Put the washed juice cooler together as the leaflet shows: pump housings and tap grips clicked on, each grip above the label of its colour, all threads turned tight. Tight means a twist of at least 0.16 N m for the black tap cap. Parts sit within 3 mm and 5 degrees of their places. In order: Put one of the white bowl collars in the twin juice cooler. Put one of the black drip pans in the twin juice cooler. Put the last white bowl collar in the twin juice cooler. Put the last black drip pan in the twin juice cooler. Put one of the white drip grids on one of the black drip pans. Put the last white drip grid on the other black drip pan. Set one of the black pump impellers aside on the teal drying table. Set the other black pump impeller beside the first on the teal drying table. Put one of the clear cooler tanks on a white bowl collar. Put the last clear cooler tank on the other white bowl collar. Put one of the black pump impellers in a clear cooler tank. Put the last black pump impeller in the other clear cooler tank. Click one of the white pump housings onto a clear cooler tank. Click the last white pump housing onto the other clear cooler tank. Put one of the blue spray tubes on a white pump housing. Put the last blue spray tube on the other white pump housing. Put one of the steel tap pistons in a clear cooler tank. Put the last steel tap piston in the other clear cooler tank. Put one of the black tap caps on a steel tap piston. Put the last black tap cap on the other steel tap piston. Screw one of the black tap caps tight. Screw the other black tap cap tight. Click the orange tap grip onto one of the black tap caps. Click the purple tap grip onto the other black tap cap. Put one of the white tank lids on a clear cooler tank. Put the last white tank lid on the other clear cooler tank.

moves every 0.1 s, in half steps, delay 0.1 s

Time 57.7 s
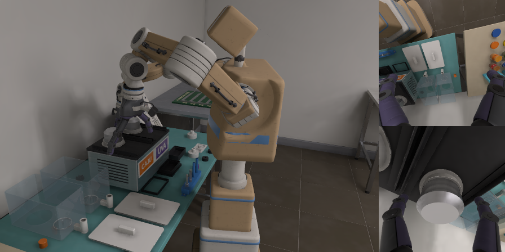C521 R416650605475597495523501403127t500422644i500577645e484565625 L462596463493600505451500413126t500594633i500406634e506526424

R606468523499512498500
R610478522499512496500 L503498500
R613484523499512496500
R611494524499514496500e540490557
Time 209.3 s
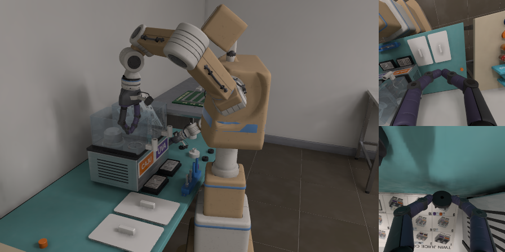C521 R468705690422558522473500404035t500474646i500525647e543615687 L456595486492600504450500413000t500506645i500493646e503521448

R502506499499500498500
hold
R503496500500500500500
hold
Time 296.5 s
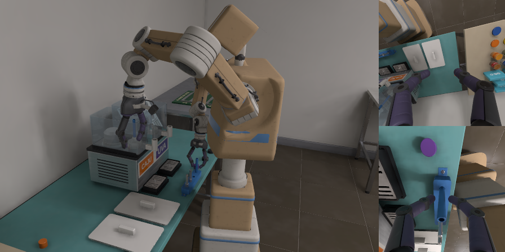C521 R518696611492598480594501466026t500478646i500521646e526594672 L462595466492600504450500413048t500533646i500468646e508522427

hold
Rt500504500i500496500
Rt500504500i500495500
Rt500504500
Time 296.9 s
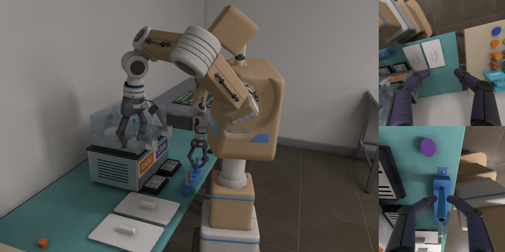C521 R518696611492598480594501466018t500483646i500517646e526594672 L462595466492600504450500413048t500533646i500468646e508522427

Rt500504500i500495500
Rt500504500i500495500
Rt500501500i500499500
Rt500503498i500494497
Rt500507497i500490495
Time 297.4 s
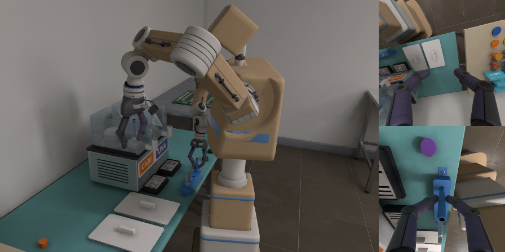C521 R518695611492598480594501466012t500486646i500514647e526594672 L462595466492600504450500413048t500533646i500468646e508522427

hold
hold
R502476499t500506498i500493498
R502454499t500503499i500496499
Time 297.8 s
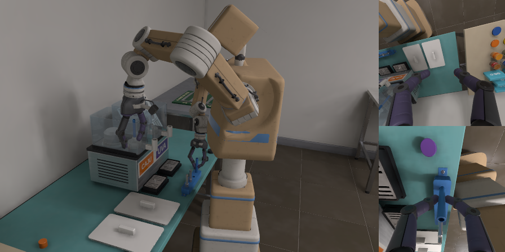C521 R518695611492598480594500466009t500487646i500512646e526594672 L462595466492600504450500413048t500533646i500468646e508522427

R500442500
R497438500i500494498
R479428496t500504498i500493497e470454498
R458418492t500505498i500492497
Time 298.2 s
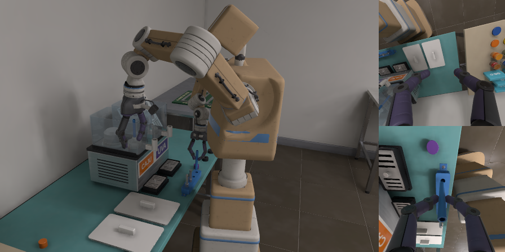C521 R517682611492598480594501466010t500487646i500513646e526588674 L462595466492600504450500413048t500533646i500468646e508522427

R441416490t500506498i500491497
R431414491i500490497
R427414489
R429414488502502499500t500507497i500490496
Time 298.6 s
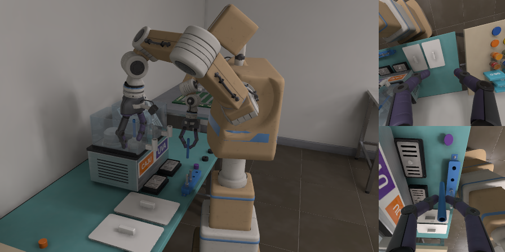C521 R504665609492598480594501466009t500487646i500512646e518576672 L462595466492600504450500413048t500533646i500468646e508521427

R432410488502506499500e467428475
R434404488502512499500
R445402492500520500500
R452400497500526500500
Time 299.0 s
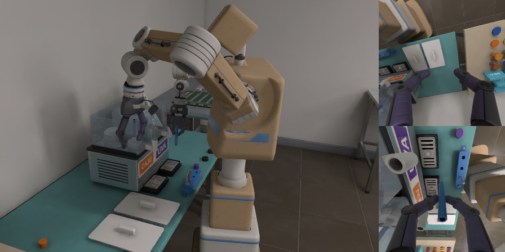C521 R489645607491598481592501460009t500487645i500512646e511561668 L462595466492600504450500413048t500533646i500468646e508521427

R461398506500530500500
R464392513500534500500e517434492
R468392521500538500500e528422490
R470398529500538500500e537418489
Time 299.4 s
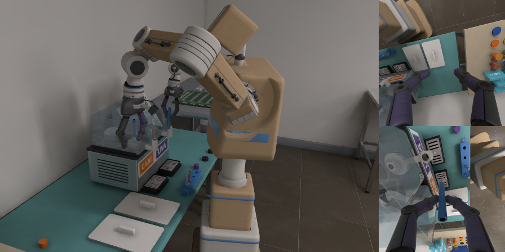C521 R480623609486598484579501439009t500487645i500512646e514547667 L462595466492600504450500413048t500533646i500468646e508521427

R469402538500540500500e540424486
R466406547500542500500e538434483
R459416558502544499500e528446480
R451426567502544499500e518452475
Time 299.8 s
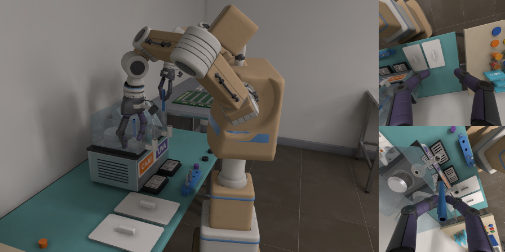C521 R473602618482598488557501418009t500487645i500512646e523531665 L462595466492600504450500413048t500533646i500468646e508522427

R442448572503544500500e500466474
R436476574501544502500e483486478
R445522562501538502500
R459564545503530500500
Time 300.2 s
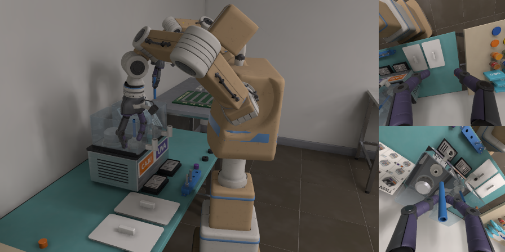C521 R460594633480598494528500404009t500487645i500512646e524524660 L462595466492600504450500413048t500533646i500468646e508521427

R479588525503518500500
R496594508
R503596500
R504590499e478556517
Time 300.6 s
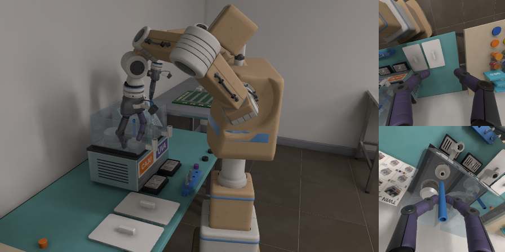C521 R455612638480598497518501402009t500487645i500512646e518532662 L462595466492600504450500413048t500533646i500468646e508522427

R504582499e480558516
R503564498e483548511
R503536498e491524505
Rt500505499i500492497
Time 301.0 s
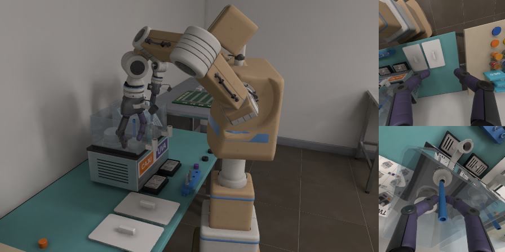C521 R455628637480598497518501402009t500487645i500512646e514543665 L462595466492600504450500413048t500533646i500468646e508522427

R504498499t500503499i500495498
Rt500502499i500496498
Rt500503499
hold
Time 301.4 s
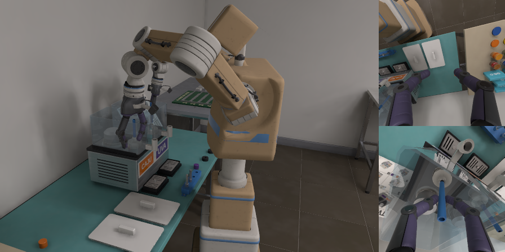C521 R456629637479598497518501402010t500486646i500513646e514544666 L462595466492600504450500413048t500533646i500468646e508522427

R501500502
R500506500497500502500
R500512500
R503514500
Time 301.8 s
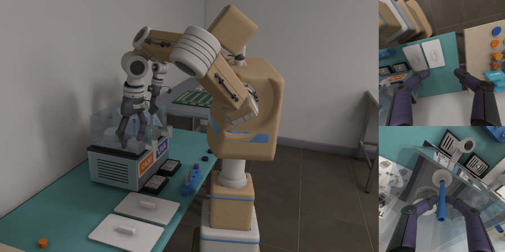C521 R455630637479598496518500402010t500486646i500513646e514544666 L462595466492600504450500413048t500533646i500468646e508522427

R503512500
hold
hold
hold
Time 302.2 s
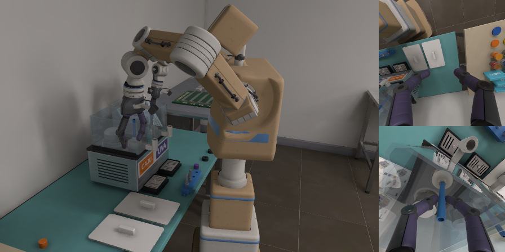C521 R455633638479598496518500402010t500486646i500513646e514546667 L462595466492600504450500413048t500533646i500468646e508522427

R502504499
R503514500
R503518500
R503516500
R503510500
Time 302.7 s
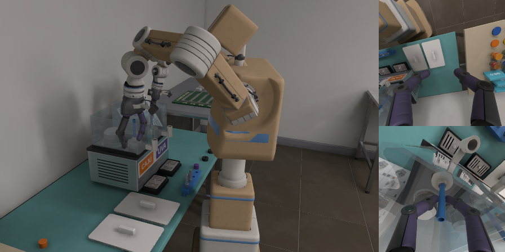C521 R455635638479598496518500402010t500486646i500513646e514548667 L462595466492600504450500413048t500533646i500468646e508522427

hold
hold
Rt500503499i500497499
Rt500501500i500499500
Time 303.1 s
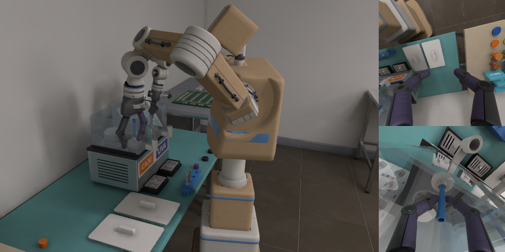C521 R455637638478598496518500402010t500486646i500513646e513548667 L462595466492600504450500413048t500533646i500468646e508522427

Rt500499500i500501500
Rt500496500i500503500
Rt500494500i500505500
Rt500493500i500507500
Ri500505500
Rt500498500
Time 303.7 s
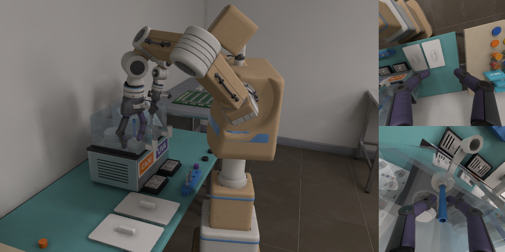C521 R455637638479598496518500402021t500481646i500518646e513548667 L462595466492600504450500413048t500533646i500468646e508522427

hold
hold
R502468499
R502438499
R504418499
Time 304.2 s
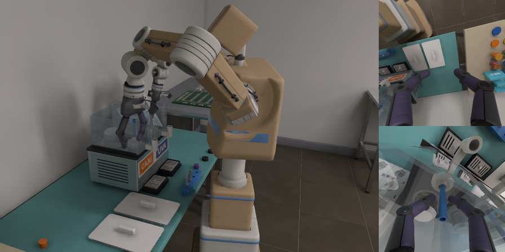C521 R455635638478598496518500402026t500478646i500520646e514547667 L462595466492600504450500413048t500533646i500468646e508522427

R508412497499498498500
R518416481499484498500e515456490
R534422463502470499500
R556444445502458499500
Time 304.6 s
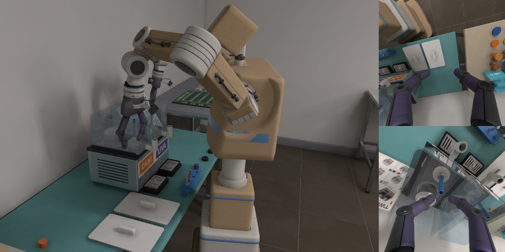C521 R457617636479598494523499403026t500478646i500520646e518539666 L462595466492600504450500413048t500533646i500468646e508522427

R572470433500448500500
R575500427499442498500
R575524427500440497500
R569546432500440497500e488508497
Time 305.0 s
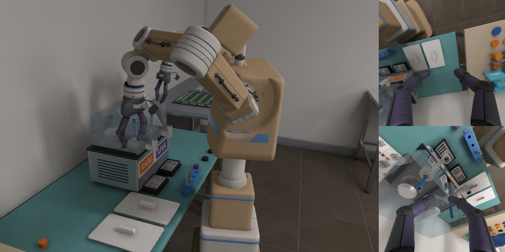C521 R470610623481598488555500417026t500478646i500520646e523535667 L462595466492600504450500413048t500533646i500468646e508522427

R563562437499440498500
R555574441499444498500
R549578446499450498500
R545582447499456498500
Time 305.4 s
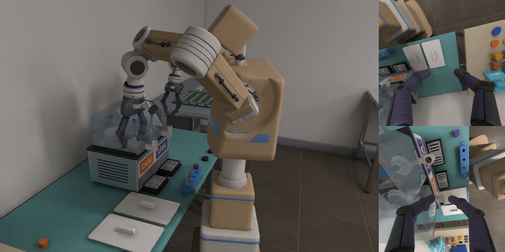C521 R483623609489598483585501447026t500478646i500520646e518539666 L462595466492600504450500413048t500533646i500468646e508522427

R543586445499460498500
R539586446497464500500e436548459
R537586447498468501500
R537588447498470501500
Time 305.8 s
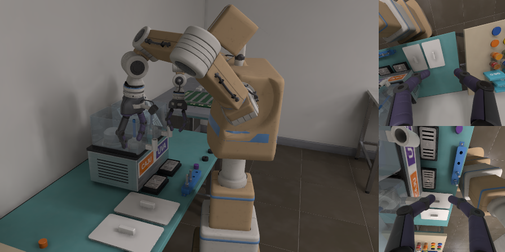C521 R491641598496598480597499475026t500478646i500520646e505547658 L462595466492600504450500413048t500533646i500468646e508522427

R537586447498472501500
R536588446498472501500
R533586448498474501500
R531588452500476500500e471580438
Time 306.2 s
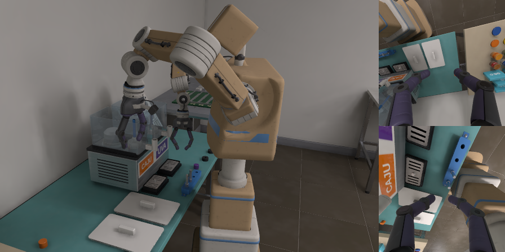C521 R499661586500598479600499497026t500478646i500521646e492563646 L462595465492600504450500413048t500533646i500468646e508521427

R529586456500478500500
R522574467500480503500
R515556480500484503500
R508532491
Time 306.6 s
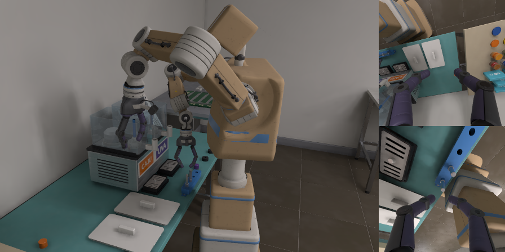C521 R504679577504598480599499514026t500478646i500521646e488580634 L462595465492600504450500413048t500533646i500468646e508522427

hold
hold
hold
hold
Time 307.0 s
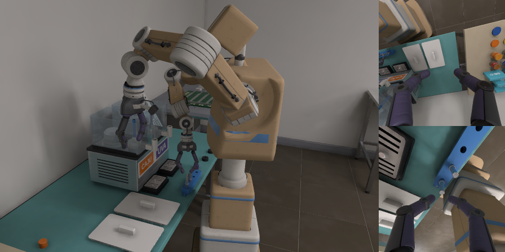C521 R505683575504598480598500518026t500478646i500521646e488584632 L462595465492600504450500413048t500533646i500468646e508522427

hold
R501498504
hold
hold
hold
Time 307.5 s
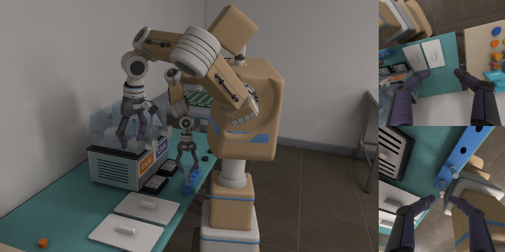C521 R505683576504598480598500518026t500478646i500521646e488583633 L462595465492600504450500413048t500533646i500468646e508522427

R504520502498498501500
R504540502e517546512
R504546502e519550511
R504542502
